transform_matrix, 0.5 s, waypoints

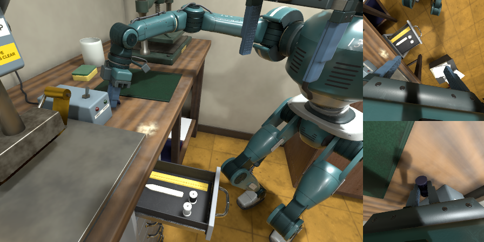R 647 -329 321, 33 2 -94, -7 100 -1, 20. L 473 85 572, 0 0 -100, 0 100 0, 110. Camera 756 271 672, -43 -68 -59, -86 51 4
right matrix: -0.942 -0.072 0.329 0.647 -0.070 0.997 0.018 -0.329 -0.330 -0.006 -0.944 0.321; gripper: 0.020
left matrix: -1.000 -0.002 0.001 0.473 -0.002 1.000 0.000 0.085 -0.001 0.000 -1.000 0.572; gripper: 0.110

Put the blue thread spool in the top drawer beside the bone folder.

right matrix: -0.911 0.211 0.354 0.546 0.204 0.977 -0.058 -0.185 -0.358 0.019 -0.933 0.359; gripper: 0.000
left matrix: -1.000 -0.001 0.001 0.473 -0.001 1.000 0.000 0.085 -0.001 0.000 -1.000 0.572
